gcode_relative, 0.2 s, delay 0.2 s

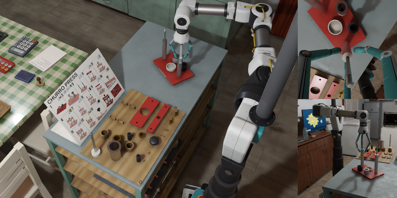R 484 -448 171, -1 -5 -100, -100 7 0, 36, tips 0 -24 199, 21 12 199, -21 12 200. Base. Camera -22 767 1461, 31 -54 -78, -87 -50 0

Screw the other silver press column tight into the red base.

G91 G1 X0.2 Y0.3 Z0.0 A0.0 B0.0 C0.0 S36.5
